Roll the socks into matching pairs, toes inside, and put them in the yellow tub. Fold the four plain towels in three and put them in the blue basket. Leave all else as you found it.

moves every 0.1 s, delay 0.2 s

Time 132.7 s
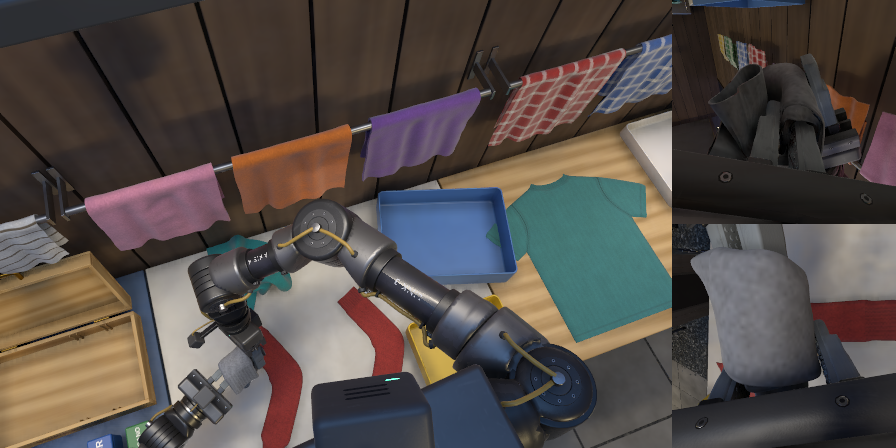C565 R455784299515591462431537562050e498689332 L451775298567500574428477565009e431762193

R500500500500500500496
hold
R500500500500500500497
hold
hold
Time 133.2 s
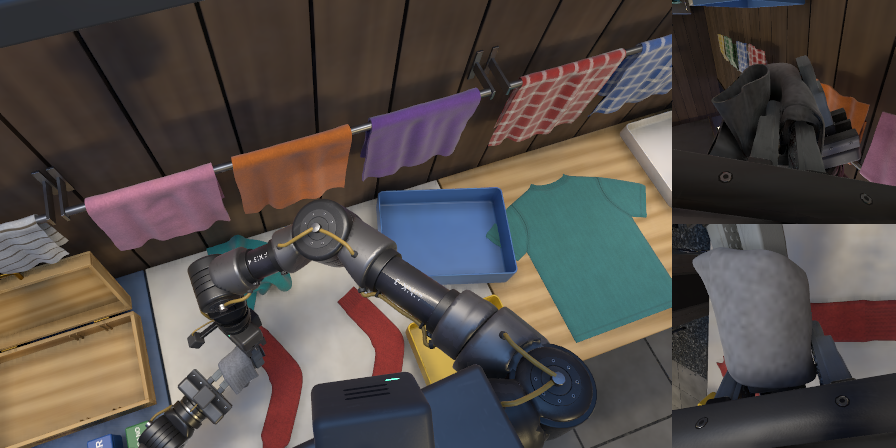C565 R455784299515591462431537562042e498689332 L451775298567500574428477565009e431762193

R500500500500500500496
hold
R500500500500500500496
hold
R500499500500500500496
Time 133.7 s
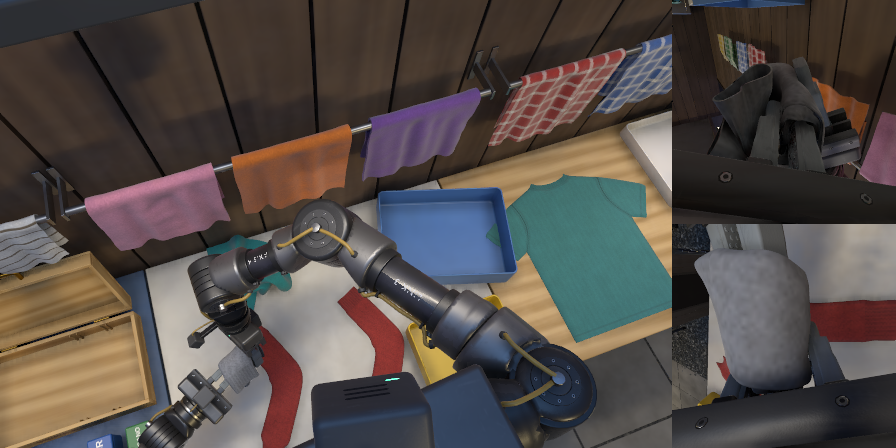C565 R455784299515591462431537562036e498689332 L451775298567500574428477565009e431762193

hold
R500500500500500500496
hold
R500500500500500500496
hold
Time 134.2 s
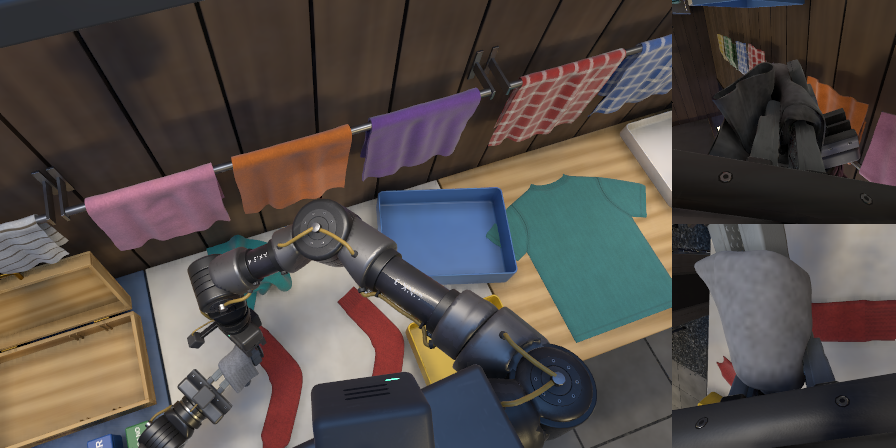C565 R455784299515591462431537562026e498689332 L451775299567500574428478565010e431762193

R500500500500500500496
hold
hold
R500500500500500500496
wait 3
R500500500499500499496
hold
R499500500500500500505
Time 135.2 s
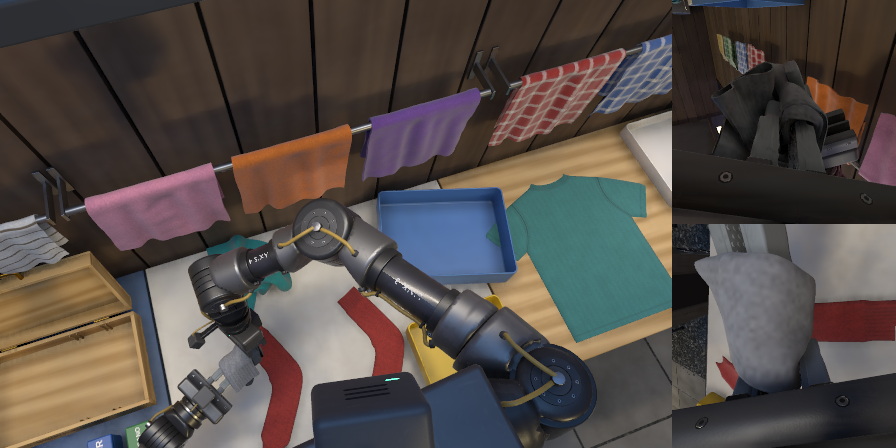C565 R455784299515592463431537562022e498689332 L451775299567500574427478565010e431762193

hold
hold
hold
R500500500
hold
hold
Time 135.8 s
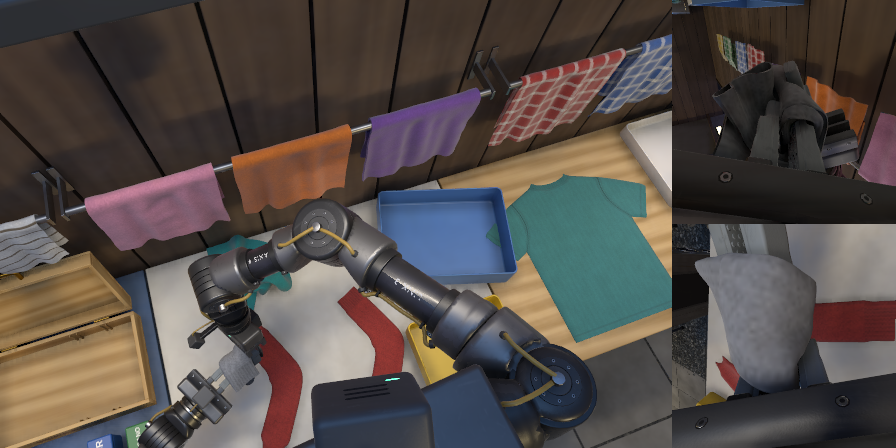C565 R455784299515591463431537562020e498689332 L451775299567500574427478565010e431762193

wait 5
L501500500500501500504
L501499500501501501500
L501499500502500502514
L501500500502500503504
R500500500500500499505 L501500500502500503494
L501500500503500503500
L500500500503500502500
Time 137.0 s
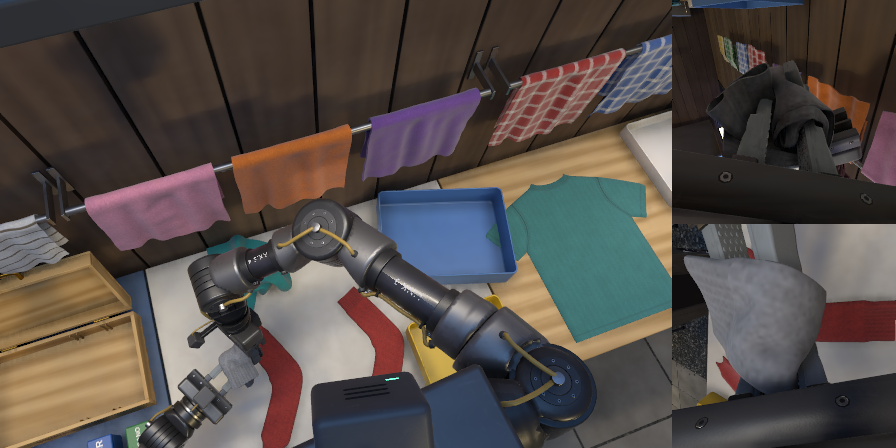C565 R455784299515591462431537562019e498689332 L451775299567500574428475565023e431762193

R500500500500500500505 L499500498502500502500
L498500496502501502500
L495500493502501503500
L492500490502500502500
L489500487502500502504
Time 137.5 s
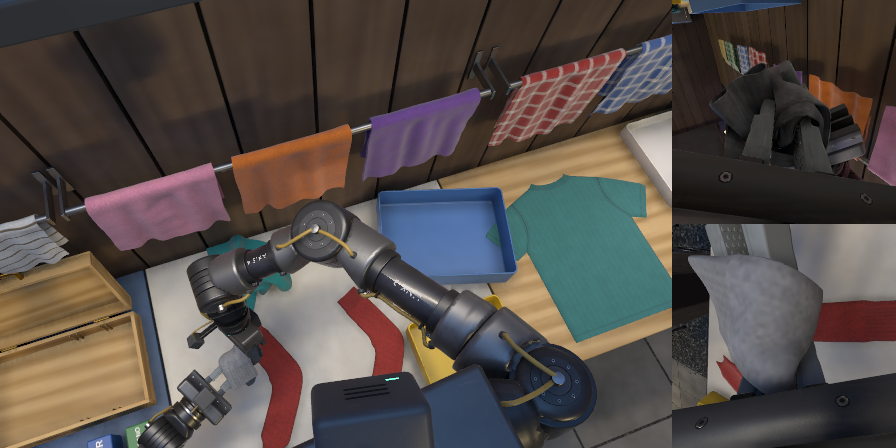C565 R455784299516591462431537562017e498689332 L451775298567500574429470564018e430761193

R500499500500500500505 L488501486502500502500
L486501485502500502500
L485501484501500502497
L486500484501500502500
L487500485502500501500
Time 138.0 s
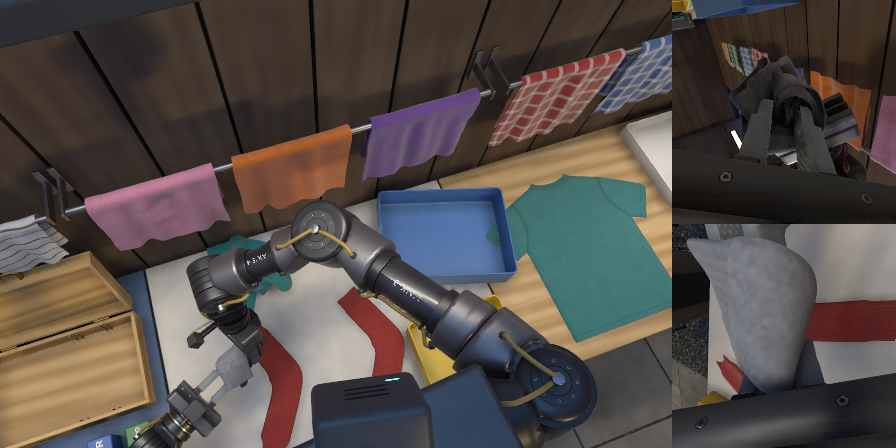C565 R455784299516591462431538562016e498689332 L445776292567500574430465563022e426759188

L487501486502500501500
L488501487
L491500490501500501500
L494500493
L497500496
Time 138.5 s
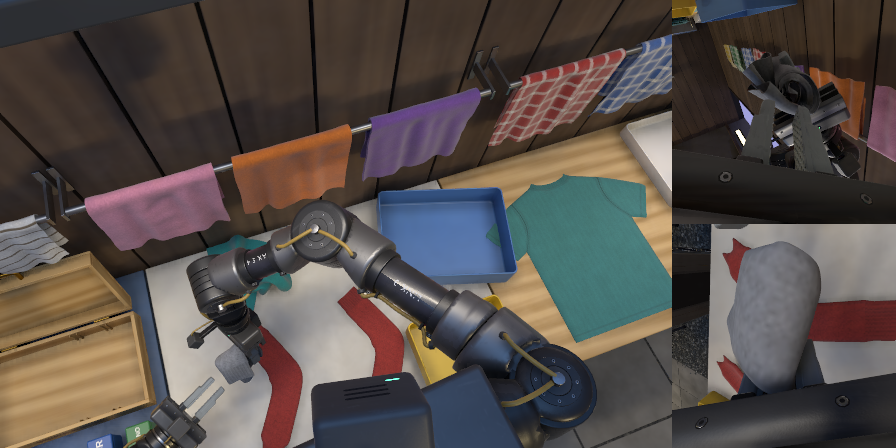C565 R455783299516591462431538562016e498689332 L438776284567500574431462562019e422756182

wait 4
L500500500
hold
L500500499
hold
hold
L500500500
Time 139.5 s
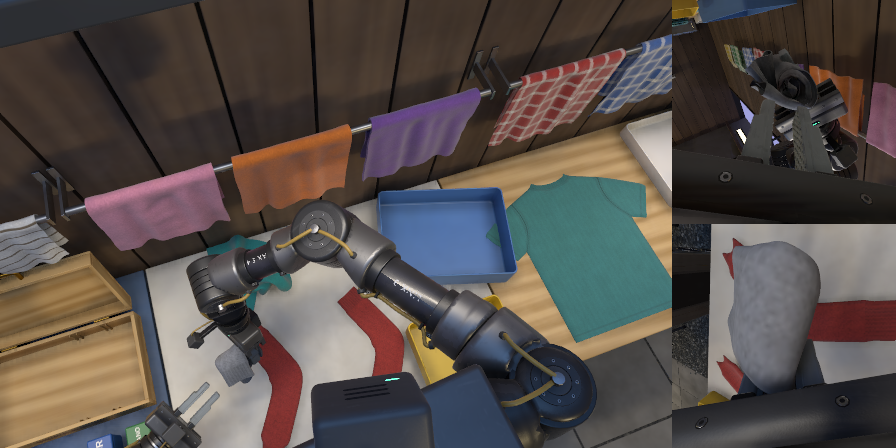C565 R455784299516591462431538562016e498689332 L436776282567499574431461562019e421755181

hold
R504500501
R509500504500499501500
R516499507500497502500
R523499510500496502500
R529499512501495502500e523494523
R532499514501494502500e525491523
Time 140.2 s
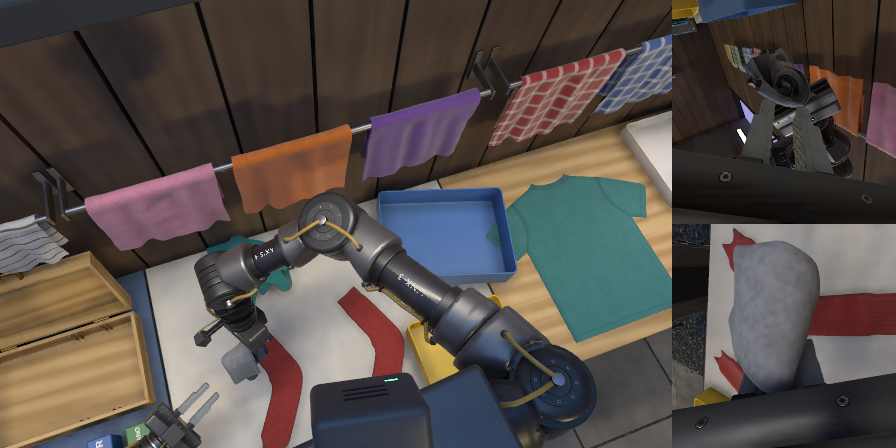C565 R459783301515592463429536560016e501688335 L436776282567499574431461562019e420755181

R536498515501493503500e529491525
R539498516501493503500e530490524
R541499517501492503500e533492523
R543499519501492503500e534491522
R544499519501491503500e537493521
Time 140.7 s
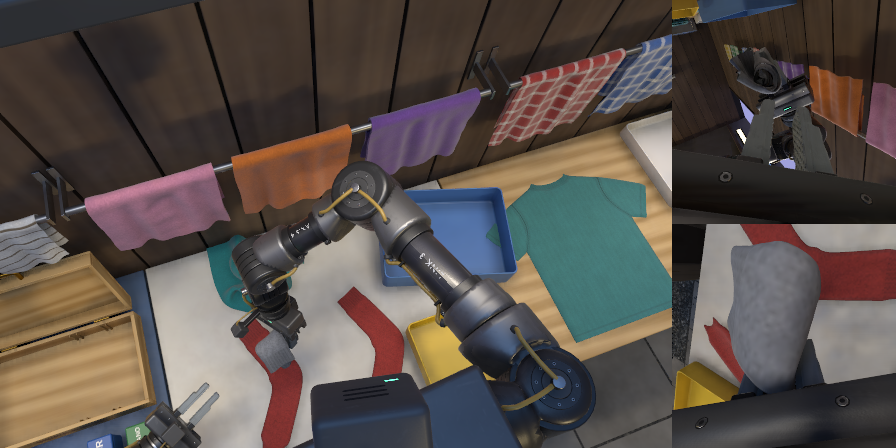C565 R478783309515593467420531552016e517684349 L436776282567499574431461562019e421755181

R544498519501491503500e536492519
R544499518501491503500e537492517
R543500517501491503500e538493515
R542500516501491504500e536491513
R542501514500490504500e536491511
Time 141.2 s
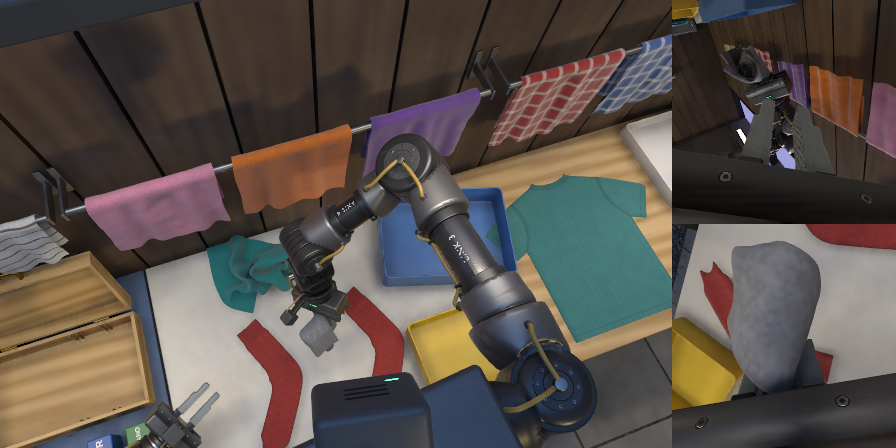C565 R498782318514594470412526541016e532681357 L436776282567499574431461562019e421755181

R543501512500489504500e540494510
R546502510500488505500e548504509
R550503509501488505500e558510507
R554503507501487506500e566514503
R557505506501486506500e569511499
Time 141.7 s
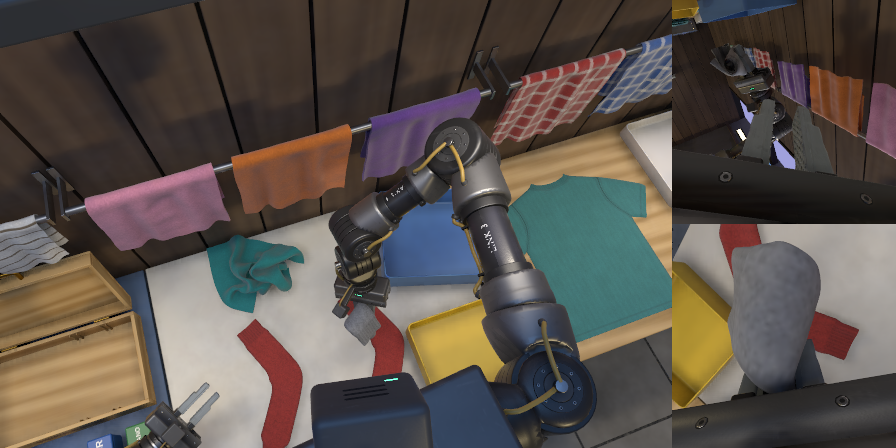C565 R520783324512596474405518524016e553678363 L436776282567499574431461562019e421755181

R556505505500486507500e571510493
R555506503500486507500e571511487
R554506502501486507500e569506483
R552506501501486506500e564502480 L500500500
R549507501500487506500e563505474
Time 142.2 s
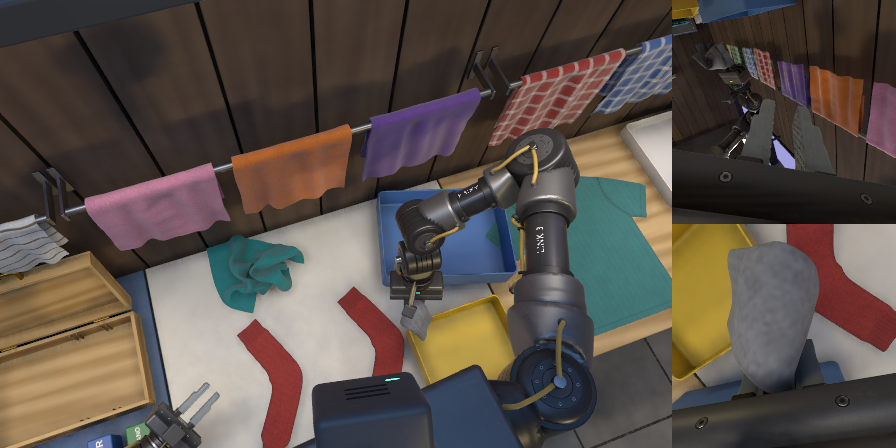C565 R548786327507597477400507501015e587684361 L436776282567499574431461562019e421755181

R545507500500488506500e558505471
R541508500500489506500
R534508501501491505500
R528508502500492505500
R522509502500494504500
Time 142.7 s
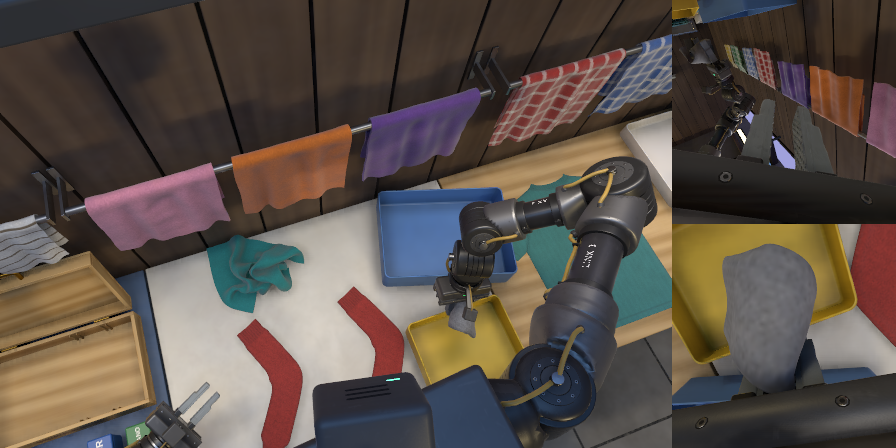C565 R572790327500598478402496479015e621686346 L437776282567500574431461562019e421755181

R518512502499495504500
R514516502499496504500
R513520502499496505500e511510488
R511522501499497505500e509512489
R510522501499498504500e506511492
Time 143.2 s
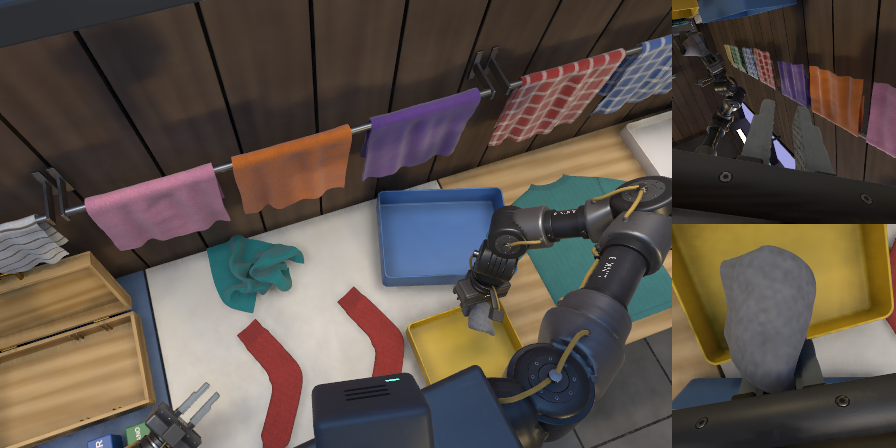C565 R581796328496597477405489472015e629686340 L436776282567499574431461562019e421755181

R507519501499498504500
R505515501
R503510501500499502500
R502505500500499501500
hold
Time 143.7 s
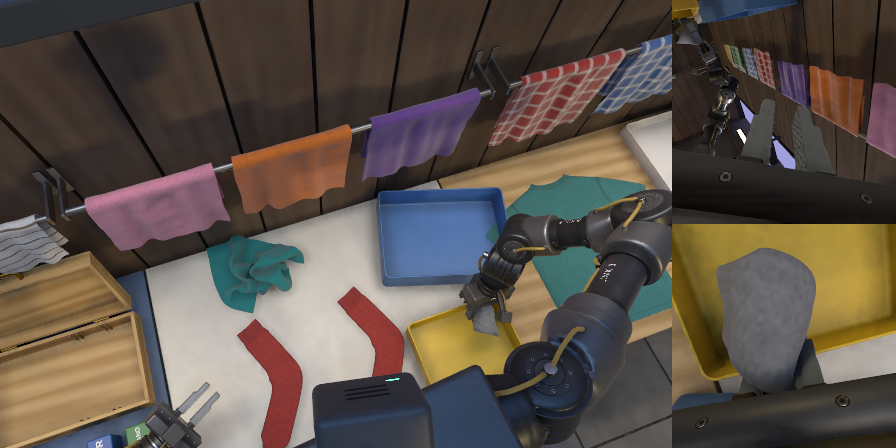C565 R585805328491596475407483469015e631691337 L437776282567500574431461562019e421756181

hold
hold
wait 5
R500503500500500501500
R500507500
R500511500499500502500
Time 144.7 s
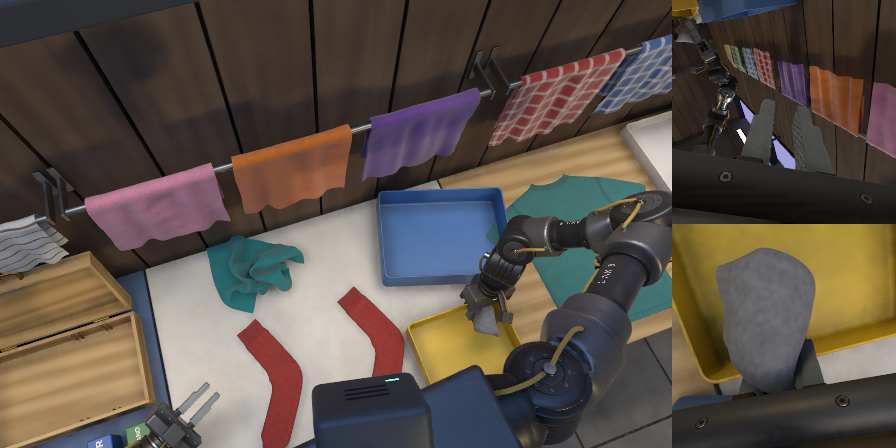C565 R585806328490596475407482468015e631692336 L436776282567499574431461562019e421756181

R499513500
R500514500499500502500
R500513500500500502500
R502512500500500502500
R504510501500500502500
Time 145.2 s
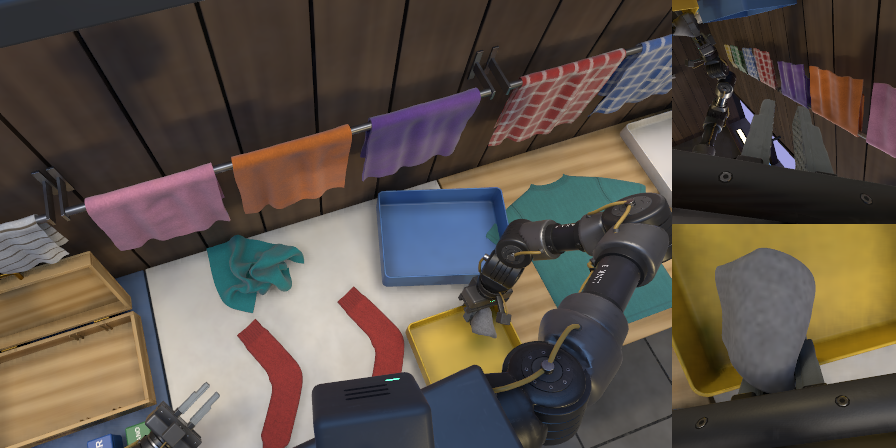C565 R585812328488596474407480469015e629695337 L436776282567500574431461562019e421756181

R508510502500500502500
R510509504501500502500
R512508504502500502500
R512507504502500502500
R510506503
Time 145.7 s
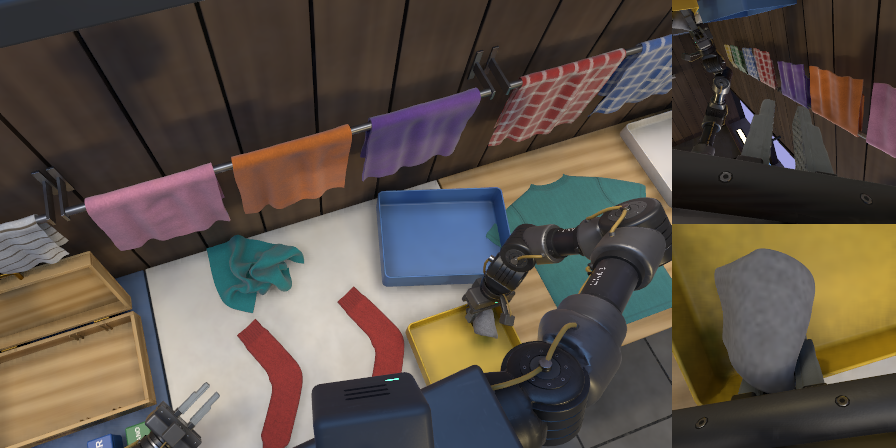C565 R588817329485595474408477469015e629698336 L436776282567500574431461562019e421756181

R507505503501500501500
R504503501
hold
hold
hold
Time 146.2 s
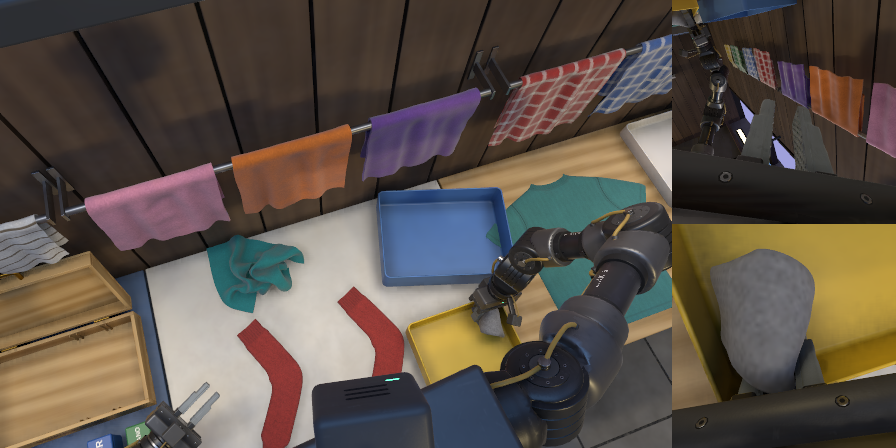C565 R592820331483596476408476468015e631698334 L436776282567499574431461562019e421756181

hold
R500499500500500500490
R499500500500500499500
R499500500500500498514
R498500500501500496510
R498499499502500495524
R497499499502500495500
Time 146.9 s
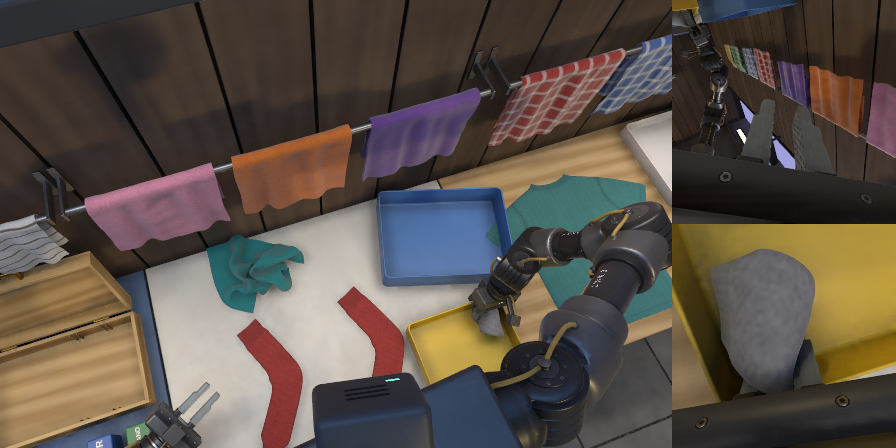C565 R592820331485596476408478469014e631698334 L437776282567499574431461562019e421756181

R497499499502500494522
R498500499502500495500
R498499499502499496508
R500496500501499497500
R500493501500500498500
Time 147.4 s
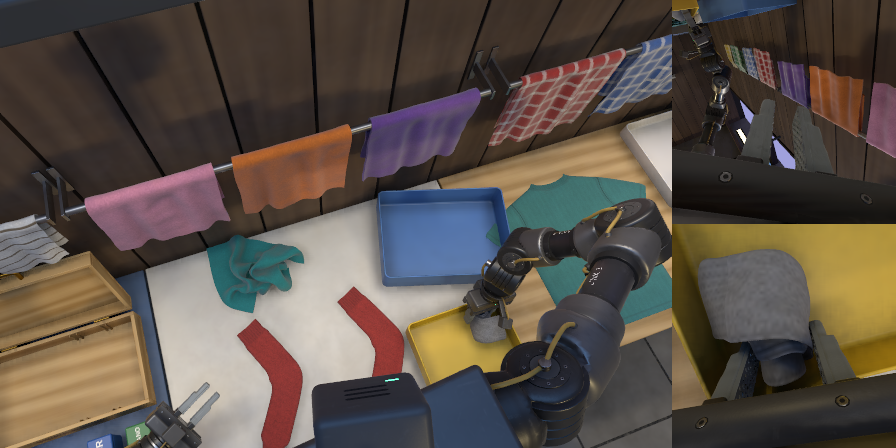C565 R591820330494598480406487468049e628699336 L436776282567499574431461562019e421756181

R500487502500501498500
R500483502500500499503
R500479502500500499500
R500476503500500499500
R500476503500500499500e505484500
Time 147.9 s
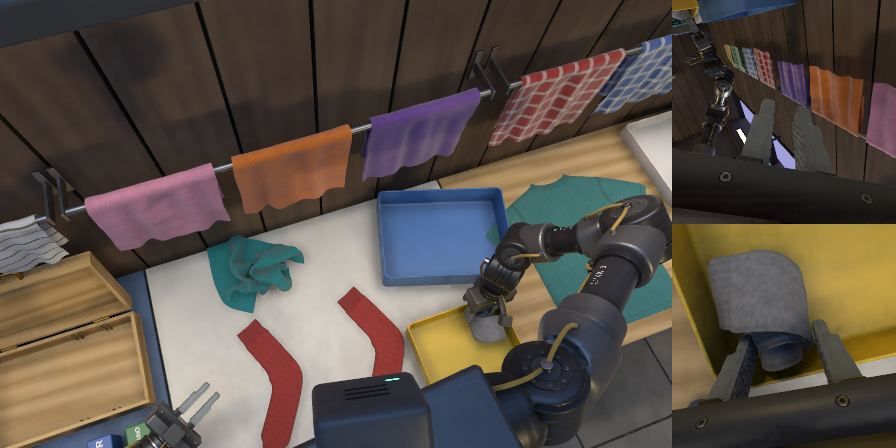C565 R591814331497598480406491468052e629697337 L436776282567499574431461562019e421756181

R499476504501500498500
R496476505501501498500
R492475507502503497503
R489474509502505497500
R486474511503506497496
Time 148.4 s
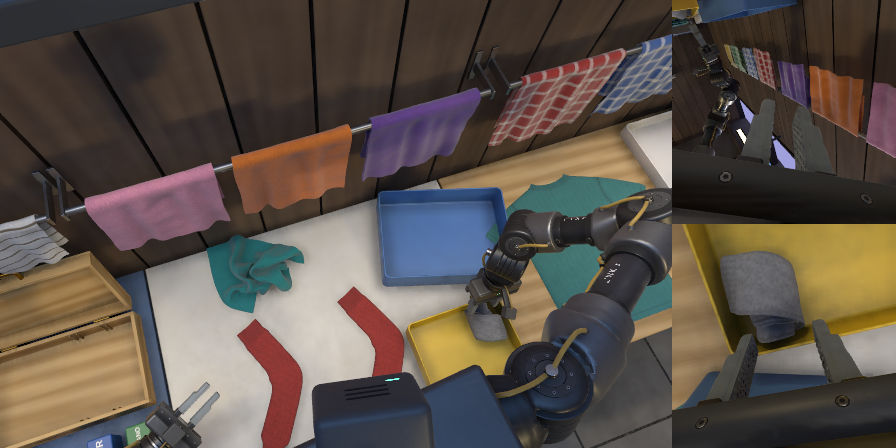C565 R590802333499598482405494469052e632689336 L437776282567499574431461562019e421755181

R487478510502506497500
R489483508502505497500
R494490504
hold
hold
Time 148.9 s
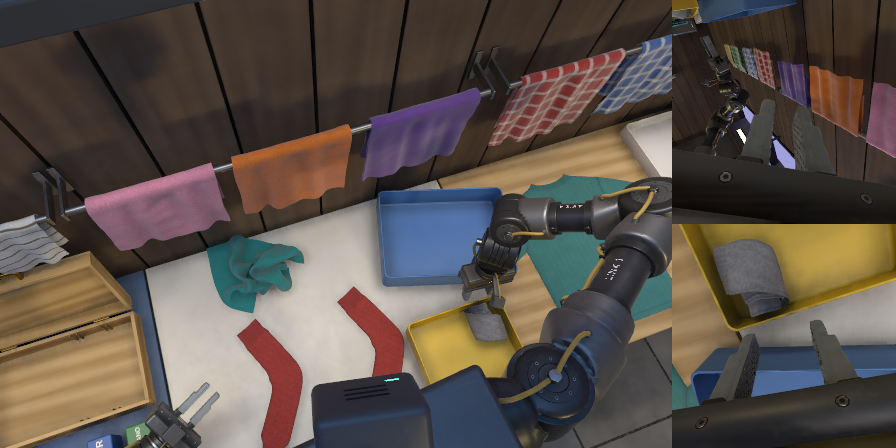C565 R584790338503599486402500478048e630685339 L436776282567499574431461562019e421755181

hold
hold
R499500500
hold
hold
hold
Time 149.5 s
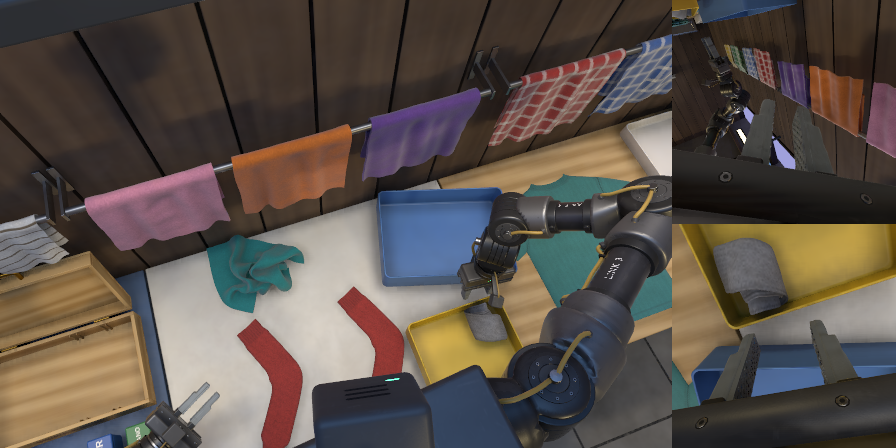C565 R584790338503599486403500478048e630685339 L436776282567499574431461562019e421755181

R493500500500503500500
R486500501501506500503
R477500502502510500500
R471500503502512500496
R464499503502515499500
R460499504502517499491e468504522
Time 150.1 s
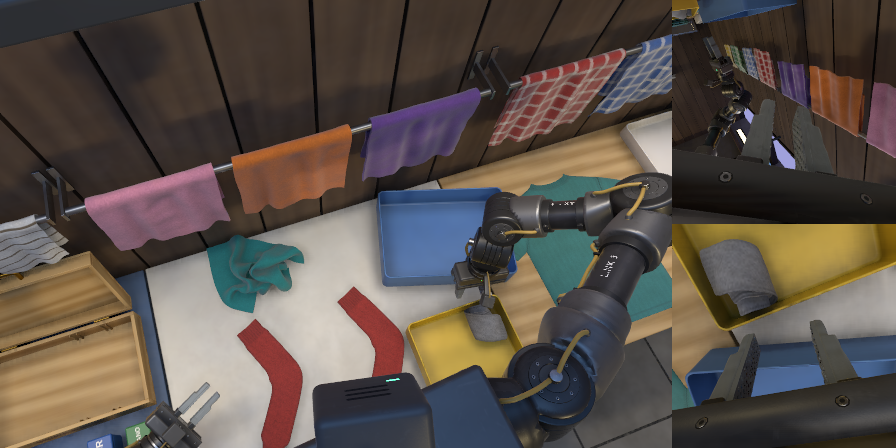C565 R579790338502599487401500485050e627686342 L437776282567500574431461562019e421755181

R457499504503519500500
R456499504503519500500
R454499503502520500500
R455499504502520500496
R457500504502519500500
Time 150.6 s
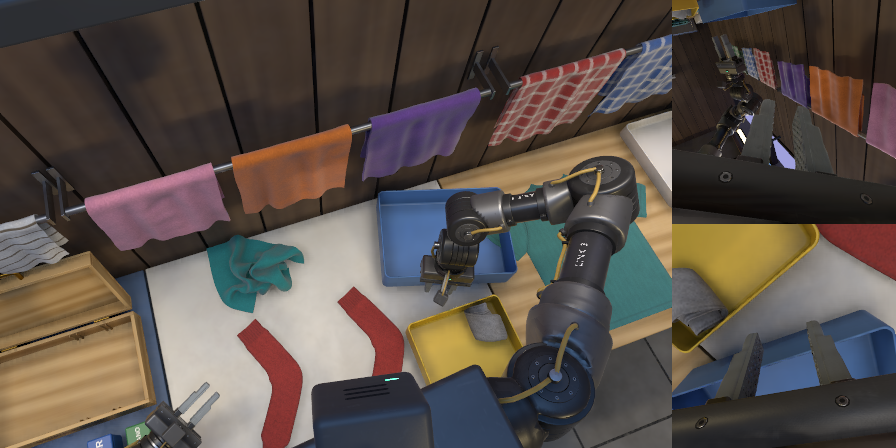C565 R559790340500600491401501515042e611689351 L436776282567499574431461562019e421755181

R460500502502518500500
R464499502502517500500e466504510
R468500501501516500497e469503508
R472503500501514500500e472504506
R475507500501514500500
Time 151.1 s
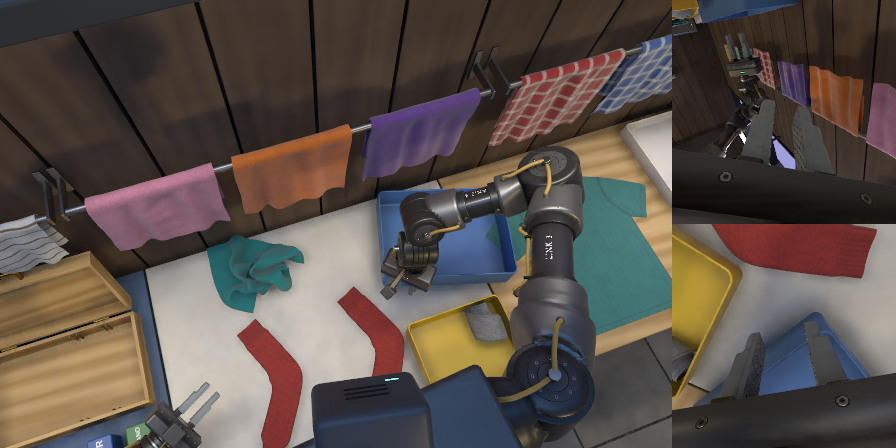C565 R538790342498600495411500546038e592693358 L436776282567500574431461562019e421755181

R476514500501513500500
R476520499501513499500
R477525499501513499500
R478527499501513499497
R480529499501512499507
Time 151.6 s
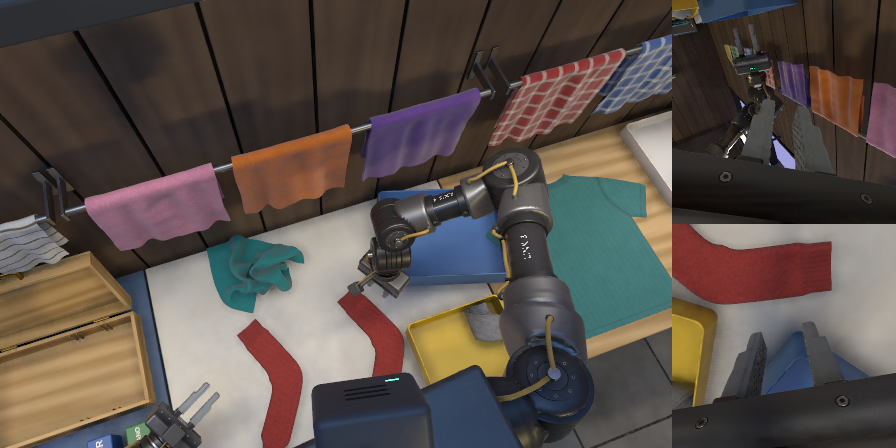C565 R525795342497600497425500566035e579698360 L437776282567500574431461562019e421755181

R482530499501510499500
R484528499501509499500
R486526499502509499500
R489520500502507500500
R492515499501505500503
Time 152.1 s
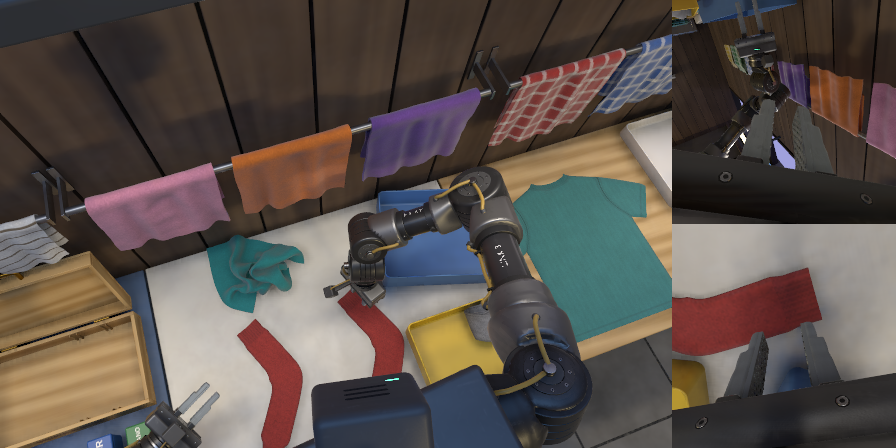C565 R515809341499600498439501579032e567709357 L436776282567500574431461562019e421755181

R495508500
R498503500500501500496
hold
hold
hold
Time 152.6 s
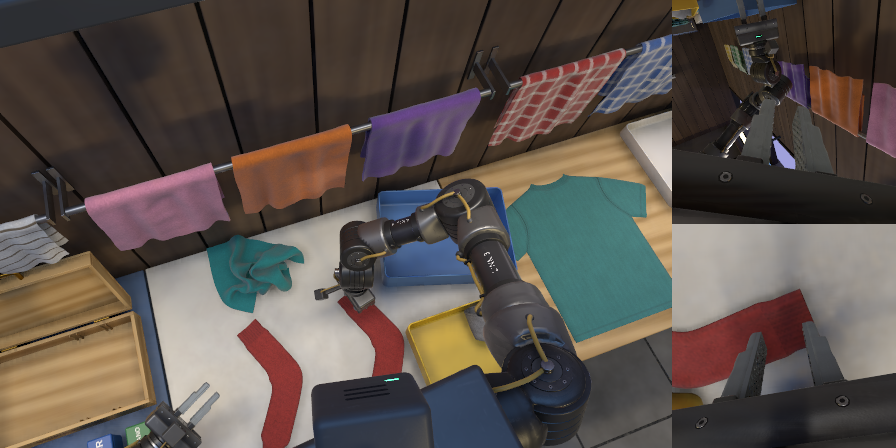C565 R511816341500600500446500584035e562714354 L436776282567499574431461562019e421755181

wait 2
R501502501
R501506501
R501509502
R500511502e496503498
R500511501
R500510501
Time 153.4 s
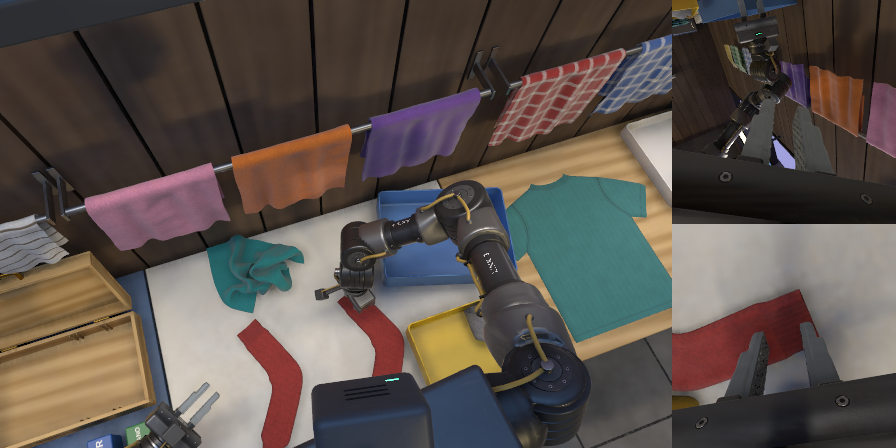C565 R512818342500600500446500584031e562715354 L436776282567499574431461562019e421755181

R500507500
R500506500
R500504500
R500503500
hold
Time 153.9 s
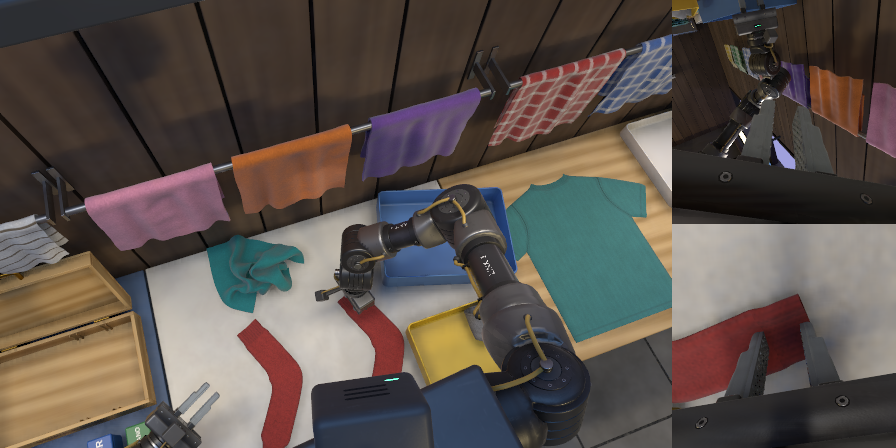C565 R512823342500600500446500584031e561717352 L436776282567499574431461562019e421755181

R500501500500500500496
hold
hold
hold
R500501500500500500494
hold
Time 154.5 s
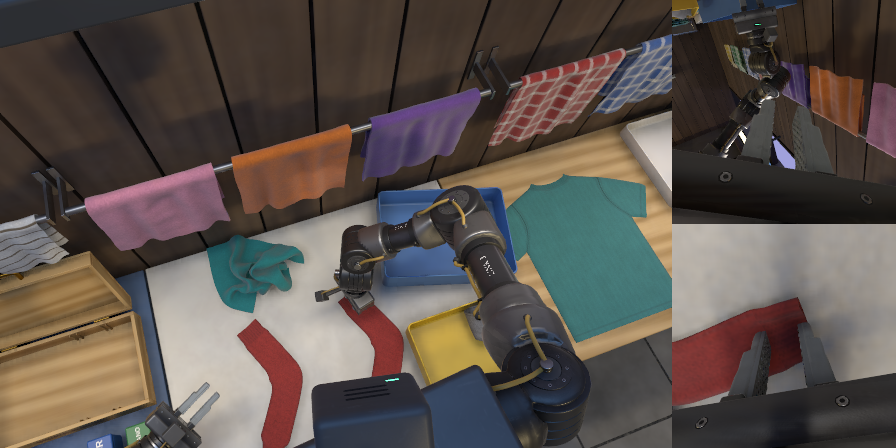C565 R512823342500600500446500584027e561717352 L436776282567499574431461562019e421755181

hold
hold
R501501500500500500492
hold
hold
hold
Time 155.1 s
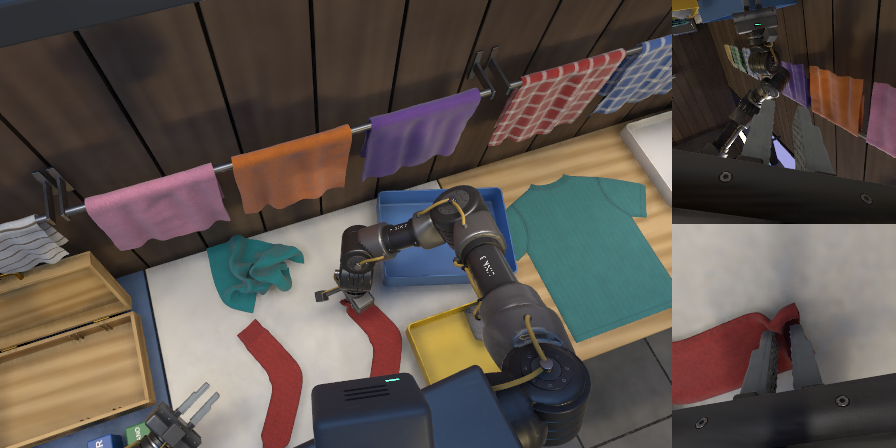C565 R512823342499600500446500584013e561717352 L436776282567499574431461562019e421755181

R501502500500500500495
hold
hold
R500501500500500500497
hold
hold
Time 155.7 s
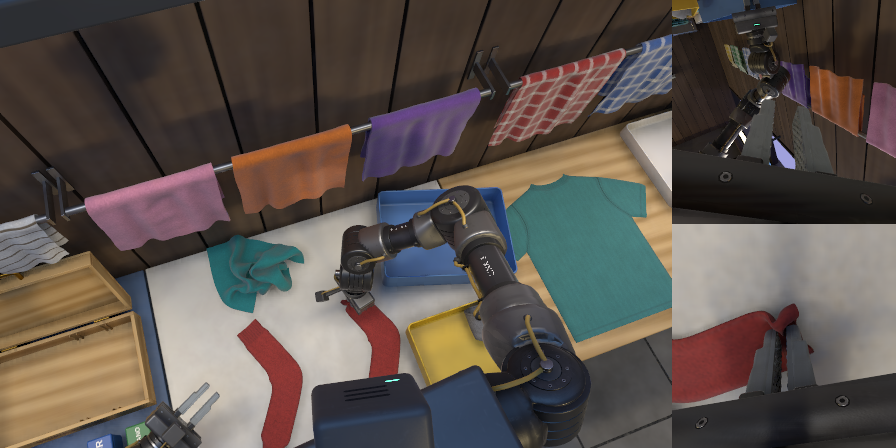C565 R512823342499600500446499584007e561717352 L436776282567499574431461562019e421755181

hold
hold
R501502500500500500490
hold
hold
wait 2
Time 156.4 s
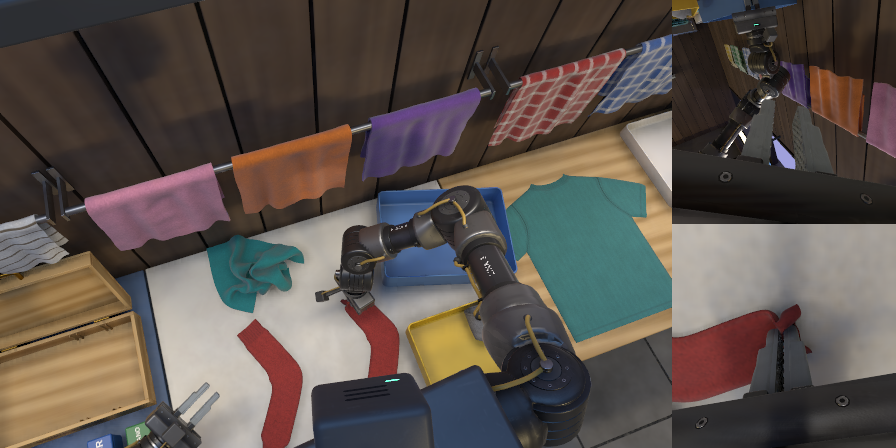C565 R512823342499600500446499584003e561717352 L436776282567499574431461562019e421755181

hold
R501496498499500499500
R502490495498501498500
R502482493497501498500
R502477491496500497500
R502472489495500497500
R503469487495501497500
R503466487494501496500
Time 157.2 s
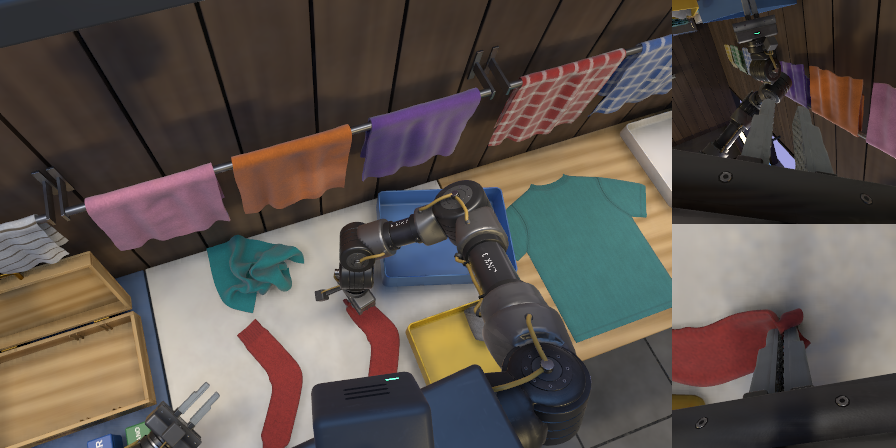C565 R512817340502600497446504584003e561714354 L436776282567499574431461562019e421755181

R503465486494501496500e494478509
R503463485493501495500e490470511
R504463484493500495500e489467511
R503463483492500495500e487466509
R503464482492501495500e490466508
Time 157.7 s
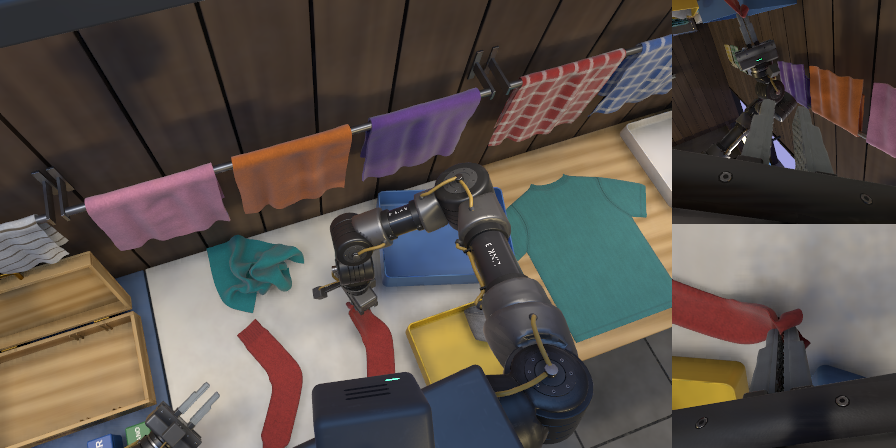C565 R514800333507599488448514584003e560704358 L437776282567499574431461562019e421755181

R503467483492501495500e488466506
R503470483492501495500e489472504
R502471483491501495500e493477503
R501472481491501495500e494481502
R500472480490501494500e489479501
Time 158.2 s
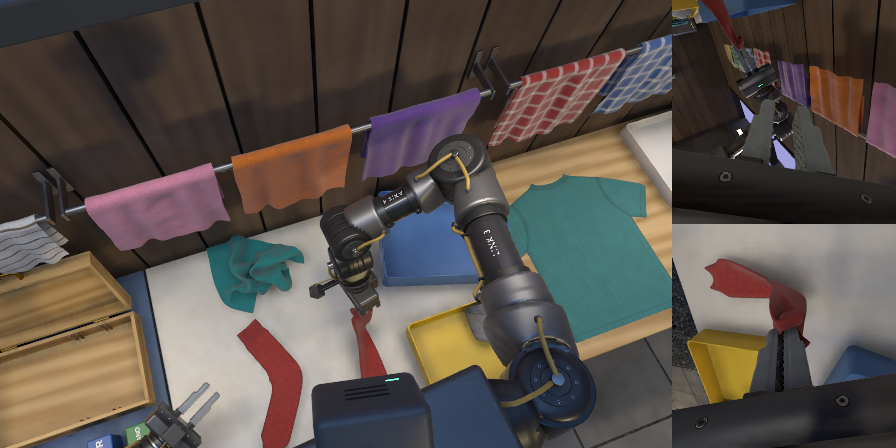C565 R515783324515596475451529582003e555688362 L436776282567499574431461562019e421755181

R499471479488501494500e489477500
R498469478487501493500e489481499
R497469478487501493500
R497471477487501492500
R496472476486501492500
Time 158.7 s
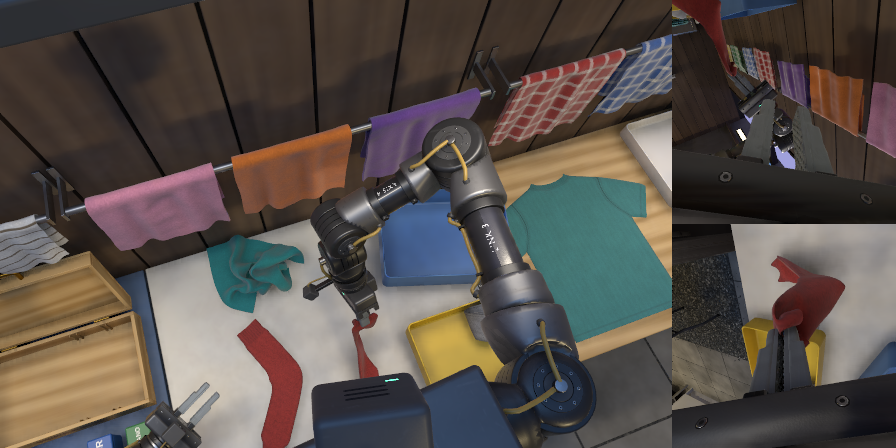C565 R515768314523588459456547576003e550677362 L436776282567499574431461562019e421756181

R495474476487501493500
R494476476487501493500
R494480476488501493500
R494483478490501494500
R496490486494501497500
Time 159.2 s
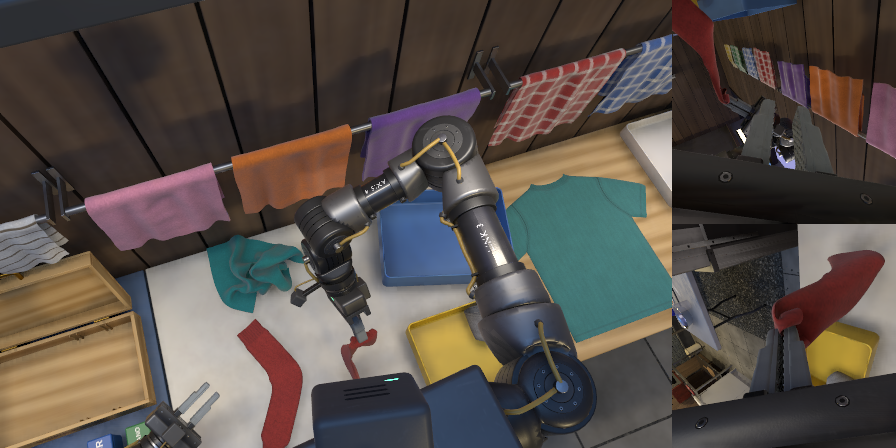C565 R513754303532573440464568564003e545676361 L436776282567499574431461562019e421756181

R498496494
hold
R501500500499500500500
hold
hold
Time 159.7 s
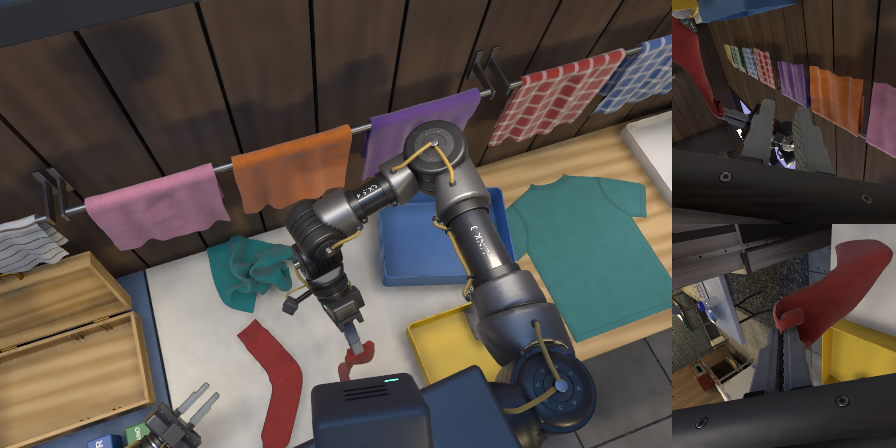C565 R511750297535566433469575558003e542678361 L436776282567499574431461562019e421756181

R496497492498500498500
R493495484496500497500
R490496479495501497500
R488497477495501498500
R486498476495501498500
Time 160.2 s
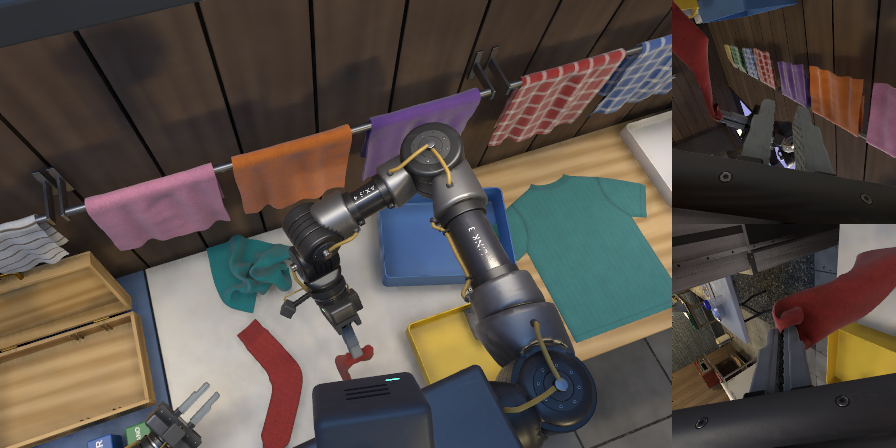C565 R510749293537562431471578555003e539680359 L437776282567500574431461562019e421756181

R484499475496501498500
R483499474496501498500
R481499473496500498500
R479499473496500499500
R479499472497500499500e476510486
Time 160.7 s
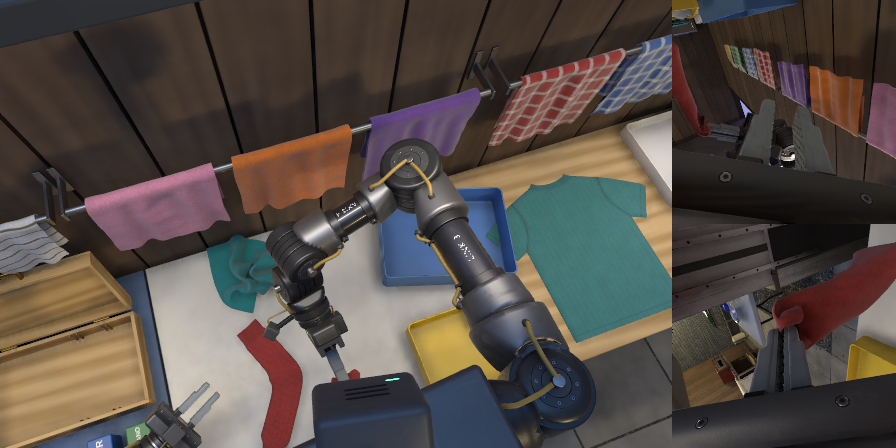C565 R503748282538556426474583550003e532686356 L436776282567500574431461562019e421756181

R479499473497501499500e477507487
R479499474497501499500e477507486
R479499475497501499500e478510485
R480498476498501499500
R481499478498500499500
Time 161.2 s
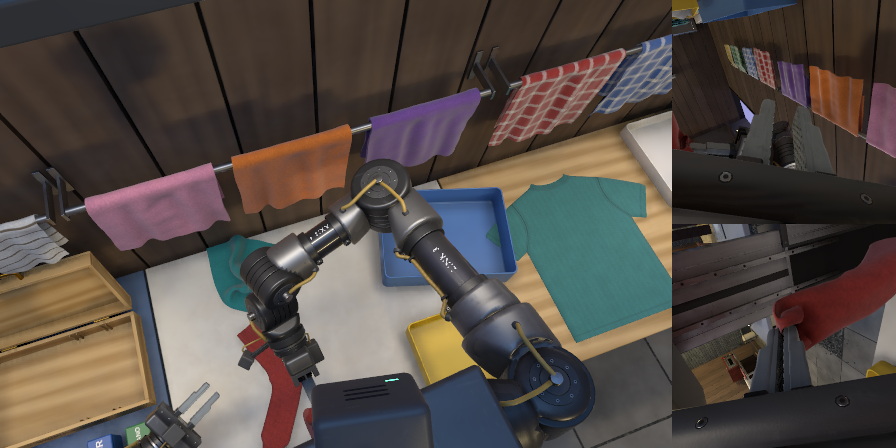C565 R492747268539551423476586545003e520691349 L436776282567499574431461562019e421756181

R483499481498500499500
R486500484
R489500487499501500500
R492500491
R495500494
